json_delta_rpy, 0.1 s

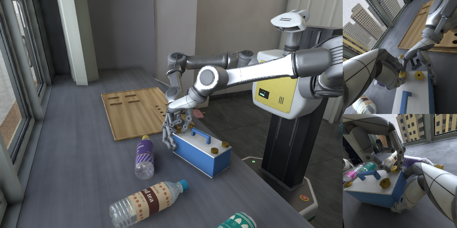R 673 60 40, -16 80 -57, 98 20 0, 84, tips 10 1 134, 26 104 137, 8 99 136, -11 46 60. L 701 71 107, 0 1 -100, -71 70 1, 13, tips 16 -36 133, 26 -67 136, 6 -63 134, -11 -47 60. Base. Camera 1076 702 521, -43 -79 -43, -88 48 0

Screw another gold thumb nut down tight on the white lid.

{"right": {"grip": 0.67}, "left": {"position": {"x": -0.3, "y": 1.3, "z": -0.1}, "rotation": {"roll": -0.1, "pitch": 0.2, "yaw": -10.2}, "grip": 0.00, "thumb": {"thumb_x": 0.1, "thumb_y": -0.4, "thumb_z": -1.0}, "middle": {"middle_x": -0.1, "middle_y": -2.0, "middle_z": 0.9}}}
